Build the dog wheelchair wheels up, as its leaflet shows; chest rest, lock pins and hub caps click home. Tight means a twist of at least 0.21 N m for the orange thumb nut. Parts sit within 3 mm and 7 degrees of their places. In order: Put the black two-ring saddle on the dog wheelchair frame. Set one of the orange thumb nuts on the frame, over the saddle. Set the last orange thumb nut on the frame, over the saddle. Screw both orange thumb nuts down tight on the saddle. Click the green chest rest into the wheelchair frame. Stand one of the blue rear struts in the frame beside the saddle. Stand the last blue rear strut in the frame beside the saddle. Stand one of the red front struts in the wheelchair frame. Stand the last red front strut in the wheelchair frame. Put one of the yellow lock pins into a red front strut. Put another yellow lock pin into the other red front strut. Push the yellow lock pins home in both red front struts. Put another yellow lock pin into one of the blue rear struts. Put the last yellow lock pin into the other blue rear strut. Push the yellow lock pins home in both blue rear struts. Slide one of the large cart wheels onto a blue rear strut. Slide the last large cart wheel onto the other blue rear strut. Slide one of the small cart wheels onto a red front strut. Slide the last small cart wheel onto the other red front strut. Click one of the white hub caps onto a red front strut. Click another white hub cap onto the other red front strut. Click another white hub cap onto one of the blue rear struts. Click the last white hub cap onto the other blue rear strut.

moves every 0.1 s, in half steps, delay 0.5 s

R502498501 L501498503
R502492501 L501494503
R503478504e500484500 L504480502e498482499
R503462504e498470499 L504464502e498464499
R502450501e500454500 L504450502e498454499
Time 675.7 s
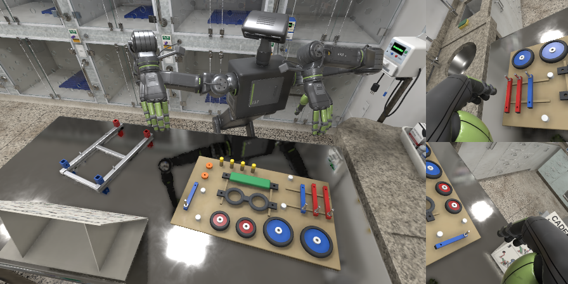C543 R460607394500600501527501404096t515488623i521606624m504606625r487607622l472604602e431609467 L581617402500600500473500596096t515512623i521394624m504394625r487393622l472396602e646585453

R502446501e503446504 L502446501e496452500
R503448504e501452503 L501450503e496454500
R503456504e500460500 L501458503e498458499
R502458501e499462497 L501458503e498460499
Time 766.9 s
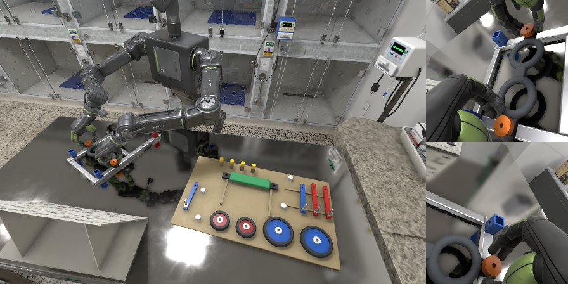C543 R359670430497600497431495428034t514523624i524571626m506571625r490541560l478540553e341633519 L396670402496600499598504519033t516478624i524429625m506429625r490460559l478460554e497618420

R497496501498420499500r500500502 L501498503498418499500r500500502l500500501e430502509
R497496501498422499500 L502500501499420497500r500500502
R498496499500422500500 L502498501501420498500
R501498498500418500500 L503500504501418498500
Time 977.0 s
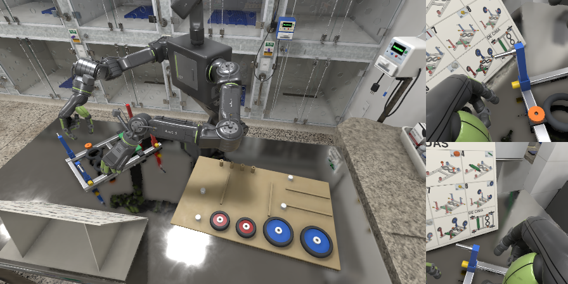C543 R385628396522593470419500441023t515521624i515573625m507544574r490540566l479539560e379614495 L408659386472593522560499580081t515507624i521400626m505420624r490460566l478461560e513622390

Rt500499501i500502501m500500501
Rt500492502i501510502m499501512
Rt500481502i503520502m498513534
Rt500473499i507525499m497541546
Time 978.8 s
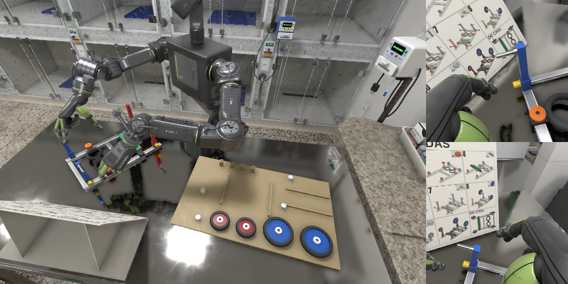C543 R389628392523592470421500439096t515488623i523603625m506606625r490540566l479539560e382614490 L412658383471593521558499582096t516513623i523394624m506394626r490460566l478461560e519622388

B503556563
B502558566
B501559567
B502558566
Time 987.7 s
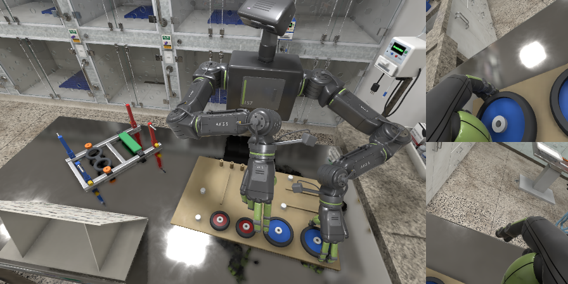C543 R536629325516598494469499405096t515488623i523603625m506606625r490540566l479539560e477611393 L583674324499600500498500600094t515508624i524400625m506400625r490458556l478459551e650622388

R536570514502502510500e537522498 L491466453517490551500
R530568511504500509500e536524500 L490472454516492548500
R526562511503500508500e531518500 L490478457513492545500
R518548509501500507500e521496497 L492484467510492534500
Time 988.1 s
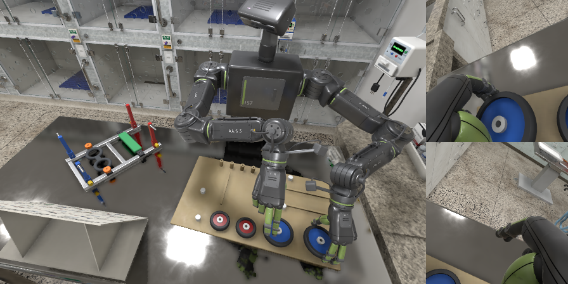C543 R546642327509600496469499405096t515488623i523603625m506606625r490540566l479539560e485616391 L582665317473596509495490599093t514508624i524400625m506400625r490458556l478459551e652621390

R509530505e513490497 L494490481507496522500
R501512503e508492497 L496492494503498511500t502474503r500499499l500499499
R498502504500500500500 L498494499
hold
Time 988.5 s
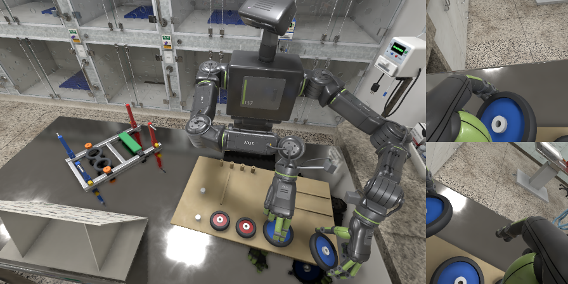C543 R552656329503600499468500405096t515488623i523603625m506606625r490540566l479539560e492620391 L579660308443580516495476597093t514508624i524400625m506400625r490458556l478459551e648624388

hold
hold
hold
L498496504
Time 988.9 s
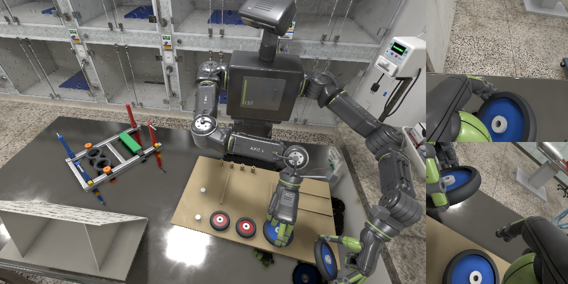C543 R554662330500600499468499405096t515488623i523603625m506606625r490540566l479539560e493618391 L578658304431570518496471596093t514508624i524400625m506400625r490457555l478458551e646625387

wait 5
R499510506e503498499
R500524509503500499500e503496499 Lt503475503i498514502m501511501
R501536512e504508500
R501542512e504518502
R500538509
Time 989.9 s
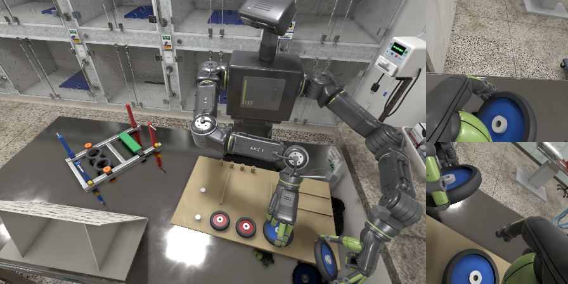C543 R554662330500600499468499405096t515488623i523603625m506606625r490540566l479539560e493618391 L578658304431571518495471596093t515508624i524400625m506400625r490457555l478458551e646625387

R500530504500502500500
R499520502
R498512504 Lt500475502
R496506503
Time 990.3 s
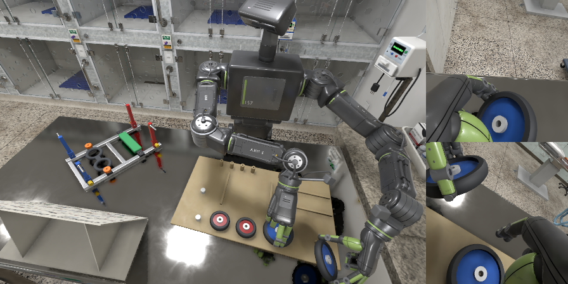C543 R555670332500600500468500405096t515488623i523603625m506606625r490540566l479539560e493620391 L578658304432571518495471596094t516508624i523400625m506400626r490457555l478458551e646625387

Ri501502499
Ri501502499
R498498504i500503499
Ri500503499
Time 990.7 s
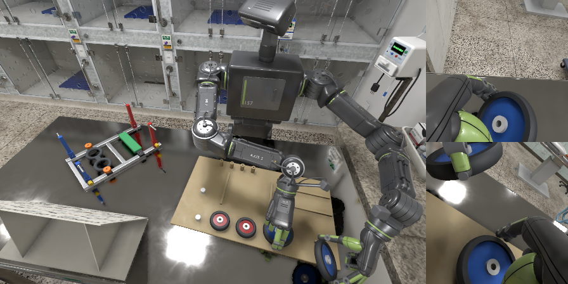C543 R555675332500600500468500405096t515488623i523604625m506606625r490540566l479539560e494623391 L578658304431571518495471596093t516508624i523400625m506400626r490457555l478458551e646625387

Rt500510501i500501500m500495500
R498498504
R498498504501498498500t500504501m500495500
Rt500506501i500497501m500497500
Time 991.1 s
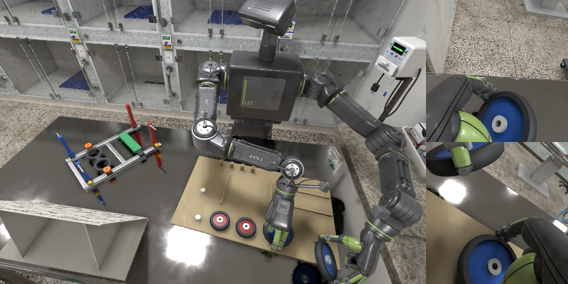C543 R555675332500600500468500405096t515488623i524605624m506606625r490540566l479539560e494623391 L578658304431571518495471596093t516508624i523399625m506399626r490457555l478458551e646625387

Rt500515503i499492503m500493501r500500498l500501498
Rt500524502i499489503m500489501r500500497l501500497
R499498502t500525502i499488503m500488501r500500497l501500497 Lt499476503
Rr500500497l501500497
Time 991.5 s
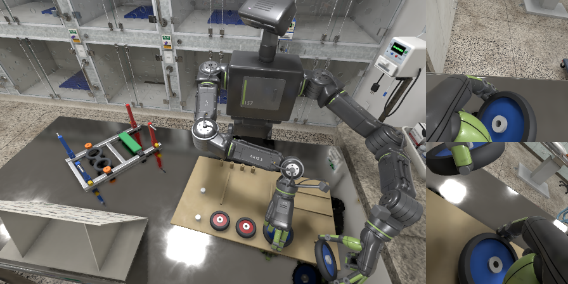C543 R555675332501600501468501405096t515492624i524606624m506603625r490540566l479539560e493623391 L578658304431571518495471596093t516508624i523399625m506399626r490457555l478458551e646625387

Rt501525502r500500497
R498498504i499490503r500500497l500500498
R498490504501500498500r500500497l500500498 L498492508501500503500
R494476504500502496500 L498486513503500508500
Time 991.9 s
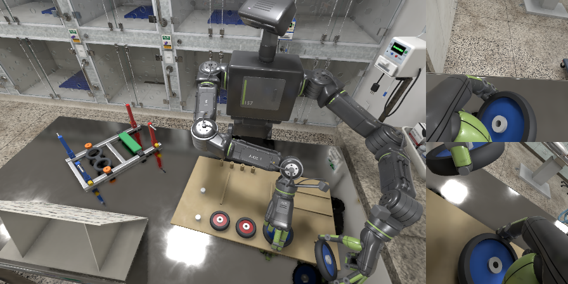C543 R555675332501600500468500405095t515494624i524605625m506602625r490540563l479539557e493623391 L578658304431571518495471596093t515508624i523400625m506400626r490457555l478458551e646625387

R481448502499504484500r500501498l500501498 L498480521504498513500
R468422502500504473500e437478504 L497476532505496516500t502475503i499514502
R447404502502506461500e410480513 L496474538506496519500
R429396502502508452500r500501498l500501499e397484522 L495474540508498520500
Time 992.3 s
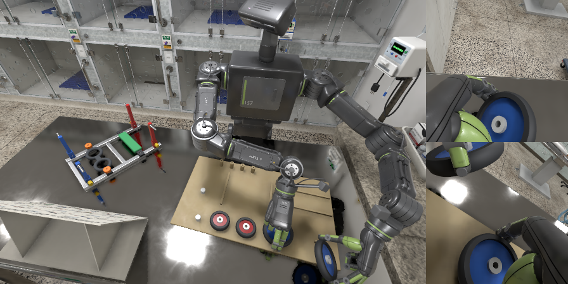C543 R555675332501600501468501405094t515494624i524604625m505602625r490540560l479539554e493623391 L578657304431570518496471596093t514508624i523400625m506400626r490457555l478458551e647625387

R417400500502508447500 L497474541507498522500
R412402500500508446500 L497474541507498522500
R411410502501508449500r499502499l500501499 L498478539508498520500e526502524
R419420501501508453500 L497480537508498520500e522502523
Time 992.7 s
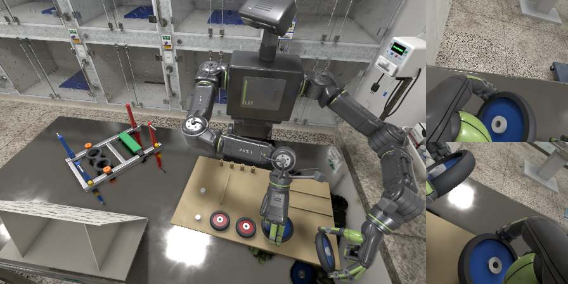C543 R549660332520598500466508406094t515494624i524604625m505602625r490541558l479540552e480619393 L578653310423560519497466594093t514508624i524400625m506400626r490457555l478458551e652626391

R436442501502506465500 L499484529506498514500e516502517
R459462501501504476500 L499490520503498508500
R479480501 L500494509502500505500t503475503
R492494503
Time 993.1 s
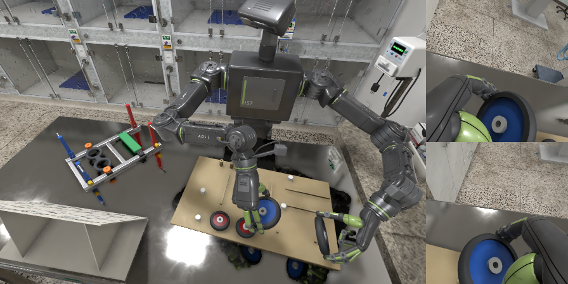C543 R530636332560580498466524409094t515494624i524604625m505602625r490543556l478542551e457619402 L577647319413545521501460592093t514508624i524400625m506400626r490457555l478458551e658628397

R499498502500500500500
hold
R498498504
hold
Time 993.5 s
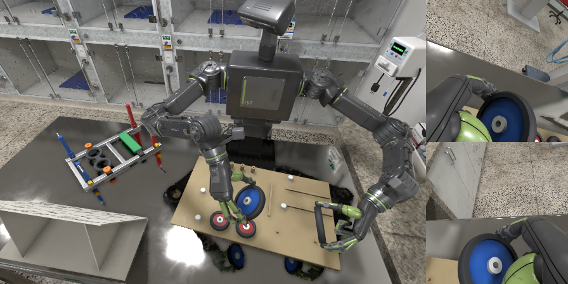C543 R523629331571570497467529410094t515494624i524604625m505602625r490543556l478542551e449620407 L577645323410539521503458591093t515508624i524400625m506400626r490457555l478458551e661628400

L498496504 B500498497
B500491490
B500480479
B500469467
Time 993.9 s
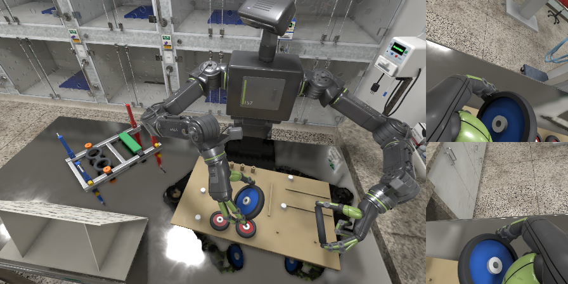C543 R523629331571570497467529410094t515494624i524604625m505602625r490543556l478542551e449620407 L577645322410538521503458591093t516508624i524400625m506400626r490457555l478458551e661628400

B499460457
B499452448
Lt500476503 B498446441
B497441436
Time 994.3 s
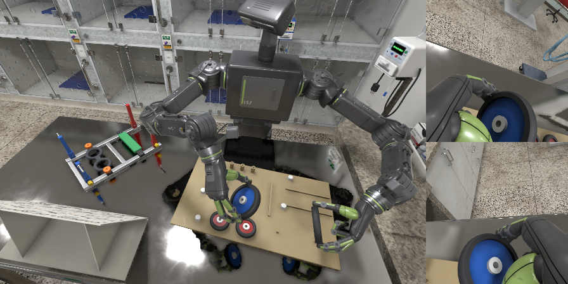C543 R512629334570571494463529412094t515494624i524604625m505602625r490543556l478542551e443621412 L566645322411538525508458590093t516508624i524400625m506400626r490457555l478458551e655628397

B497438432
B497437430
B497437430
B497438432
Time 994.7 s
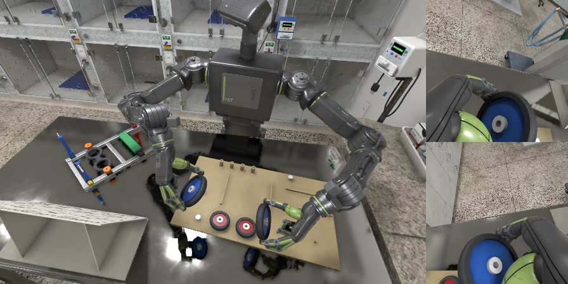C543 R473629345569570484451530418094t515494624i524604625m505602625r490543556l478542551e415621434 L524645326416538538520458588093t516508624i524400625m506400626r490457555l478458551e622628386

B498442437
B498447443
B498454449
B499462458
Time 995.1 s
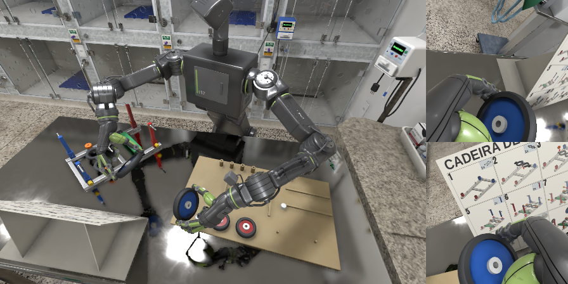C543 R421629371564570470435530430094t515494624i524604625m505602625r490543556l478542551e383620470 L467645342426538555539458582093t515508624i524400625m506400626r490457555l478458551e576628380

B500472468
B500481480
B500492491
hold
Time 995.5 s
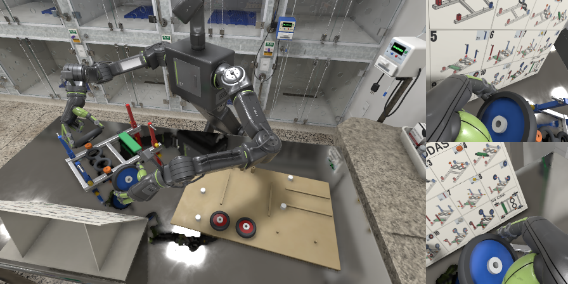C543 R382629402558570459424530443094t515494624i524604625m505602625r490543556l478542551e363620506 L422645365437539567553458574093t515508624i524400625m506400626r490457555l478458551e537628383

hold
hold
hold
Rt500526502i499491503m502489501
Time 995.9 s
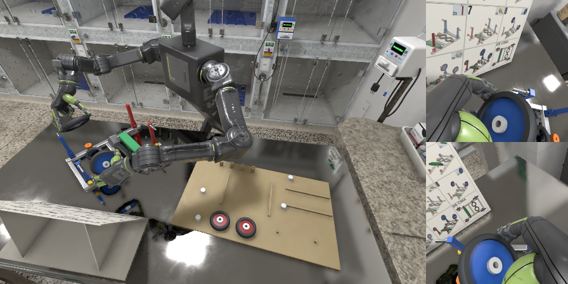C543 R369629416555570455420530448094t515494624i524604625m505602625r490543556l478542551e357620520 L406645376441539571558458570093t515508624i524400625m506400626r490457555l478458551e522628386

Lt502476503m500511501
hold
hold
R488492510496502495500 L499498497504500502500
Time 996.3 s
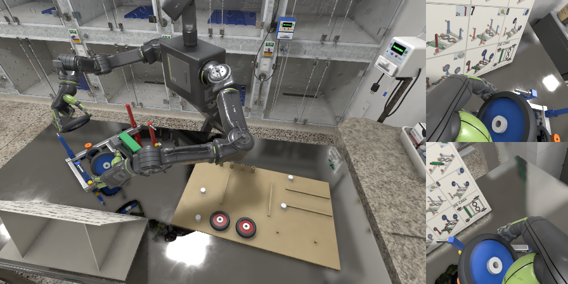C543 R370629414555570455420529448094t515494624i524604625m505602625r490543556l478542551e357620520 L408645375441538571557458570093t515508624i524400625m506400626r490457555l478458551e522628386

R469488520490502488500 L492500494506498505500
R443492534485504477500t502525502i498490503m500488501 L483502489510496507500
R419502544480506469500 L477506484513496509500
R406520548475506465500 L474510480517496511500
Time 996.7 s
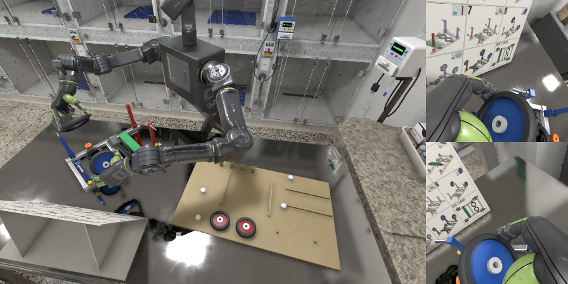C543 R370629415555570455420529448094t514494624i524605625m507602626r490543556l478542551e357621520 L407645375441538571558458570093t515508624i524400625m506400626r490457555l478458551e522628386

R403536549473506464500 L474514480518496514500
R406552544472508463500 L474514480518496514500
R416564533472508463500t503525502 L473514482519496512500
R441572515475506465500 L472512488517494511500
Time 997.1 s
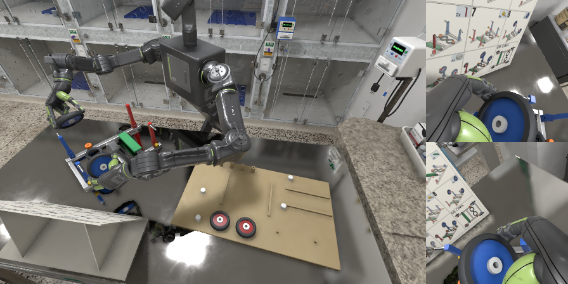C543 R356628422565552445424537447094t514494624i524605625m506602626r490543556l478542551e356625529 L403646371437528573559455568093t515508624i524400625m506400626r490457555l478458551e518631386

R466574496478506469500 L472512493517494511500
R489560486483506476500 L479508496513496509500
R505538485488504483500 L488502501508498506500
R509514491 L496498503
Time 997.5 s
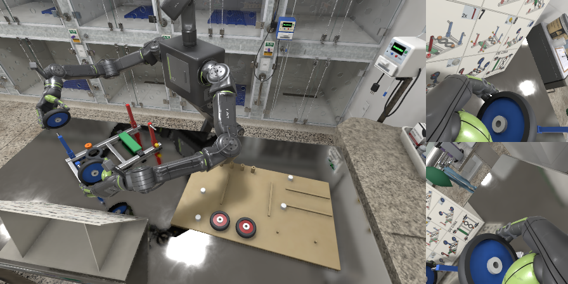C543 R338638429572524434432545442094t515494624i524605625m506602626r490543556l478542551e359638538 L397649367434513574561452563093t515508624i524400625m506400626r490457555l478458551e510637388

hold
R504496502500500500500
hold
R502498501
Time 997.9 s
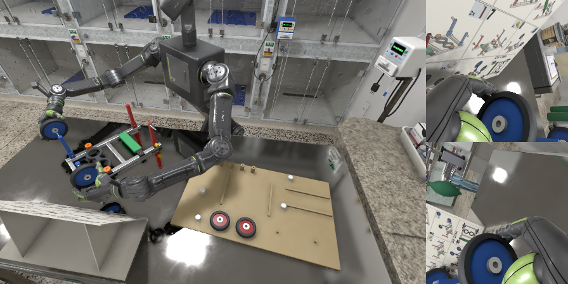C543 R334651426572500430440550438094t516494624i524605625m506602626r490543556l478542551e364648534 L392651366431501573562450560093t515508624i524400625m506400626r490457555l478458551e505641390

hold
R504498500
R504496500t500525502 Lt500477502i499515502
hold
R502496501
hold
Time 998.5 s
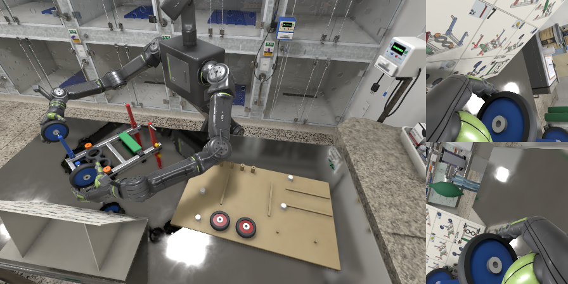C543 R334651426572500430440550438094t516494624i524605625m506602626r490543556l478542551e365648533 L392651366431502573562450560093t515508624i524400625m506400626r490457555l478458551e504641390

hold
L501496503
R504496500 L500496504
R507494499 L496496507498500499500
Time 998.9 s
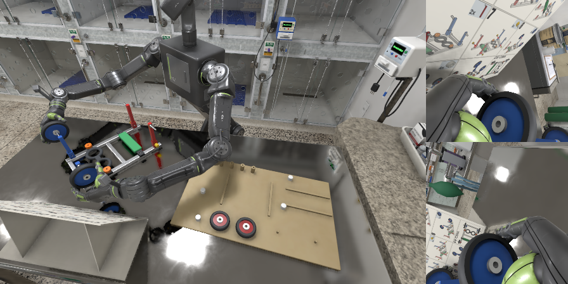C543 R334651426572500430440550438094t515494624i524605625m506602626r490543556l478542551e365648533 L392651366431502573562450560093t515508623i524400625m506400626r490457555l478458551e504641390

R508494497 L495494509
R509494496 L495494509498502499500
R509494496 L495494509498502499500t502476503
R509496496 L493494510
R509498496 L493496510498500499500
R509498496e497494496 L495496509
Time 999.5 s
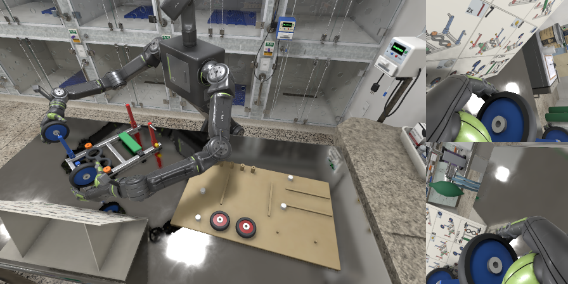C543 R335650425572500430440550438094t515494624i524605625m506602626r490543556l478542551e365648533 L391650367431502573562450560093t515508623i524400625m506400626r490457555l478458551e504641390

R509498496 L495496509
R509496496 L495498511
R510496494 L495498511
R510496494 L495498509
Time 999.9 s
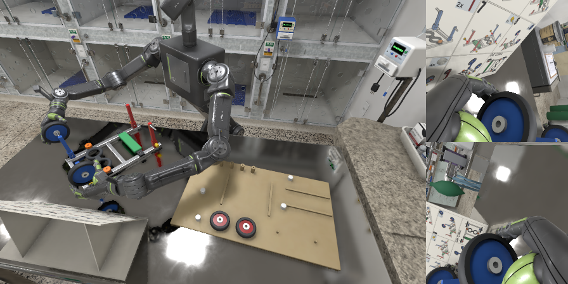C543 R337650424572500430440550438094t515494624i524605625m506602626r490543556l478542551e365649533 L389650369432504573562450560093t515508623i524400625m506400626r490457555l478458551e503641390

R509498496 L495498509
R509498496500502500500 L495498509
R509498496 L495498511
R509498496 L495496511
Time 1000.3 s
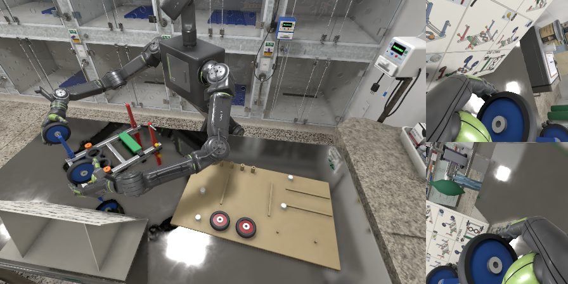C543 R339650422572500430440550438094t515494624i524605625m506602626r490543556l478542551e365648532 L388650371432504573562450560093t515509623i524400625m506400626r490457555l478458551e503641390

R509496496 L495496511500498500500
R509496496500502500500 L495496509
R509496496 L495498509
R509498496 L495498509
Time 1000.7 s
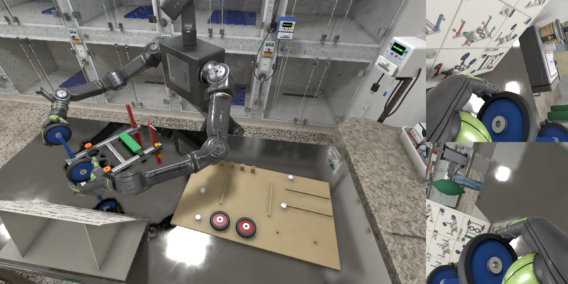C543 R340650421571500430439550439094t515494624i524605625m506602626r490543556l478542551e365649532 L386650372432504573562450560093t515509623i524400625m506400626r490457555l478458551e502641390

R508498497 L496498507
hold
hold
R502496501
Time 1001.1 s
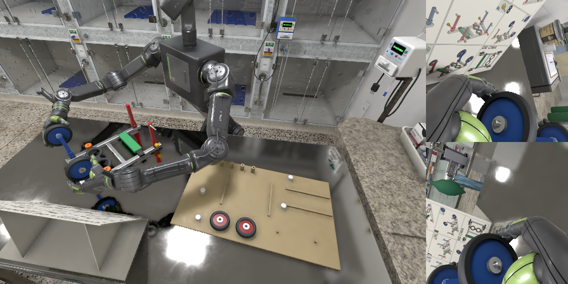C543 R341650419570500429439550439094t515494624i524605625m506602626r490543556l478542551e365649532 L385650374431504573561450561093t515509623i524400625m506400626r490457555l478458551e502641390

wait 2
Rt501513502i499495501m500494500 Lt500488502i499507501m500505500
R501498503t499500500i500501500m500499500 Lt500499500i500500501m500501500
Rt500498500i500501499m500502500 Lt500502500i500498500m500498500
Rt500497499 Lt500504500i500497500m500496501
Rt501499500 Lt500504499i500495499m500496500r500501502l500501501
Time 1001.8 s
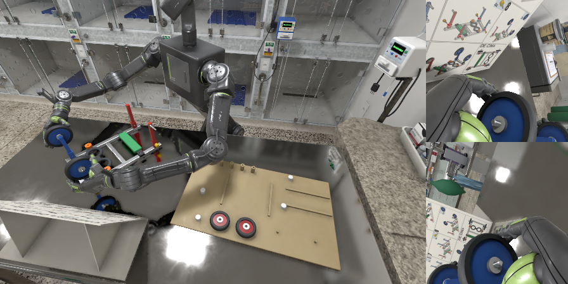C543 R342650418570500429439550439094t515494624i524605625m506602626r490543556l478542551e366649532 L384650374431504573562450561093t515509623i524400625m506400626r490457555l478458551e501641390

Rm500501500 Lt500502499m500497499r500501503l501503503
Ri500503499 Lt500499500i500499500r500502507l501501504
Ri500504498 Lt500498501r500500505l500500505
Ri500504498 Lr500500503l501501505
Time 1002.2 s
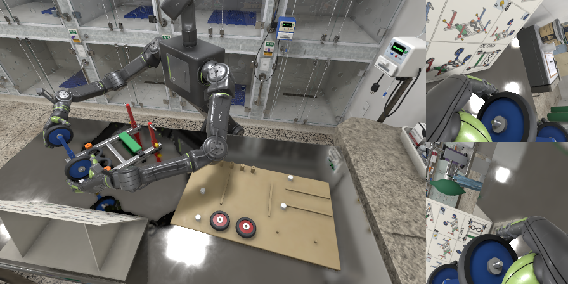C543 R342650418570500429439550439096t514490624i524605625m506604626r490543556l478542551e366649532 L384650374431504573562450561096t515512623i524398625m506398626r490457555l478458551e501641390

Lr500500502
Ri501504498 Lm500499500r500500502l501501503
Ri501505498 Lr500500502
Rt500501500 Lr500500502
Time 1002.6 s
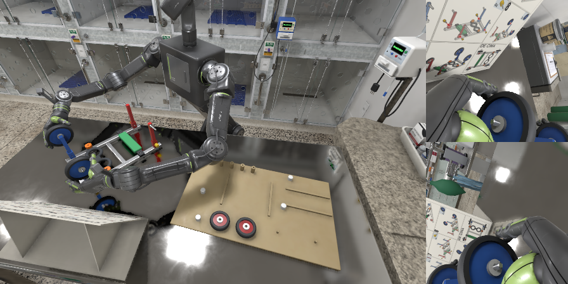C543 R342650418570500429439550439096t515489623i523605625m506605626r490543556l478542551e366649532 L384650374431504573562450561096t515513622i524394624m506394625r490459562l478460555e501641390

hold
Ri500501500 Lr500501501
hold
hold
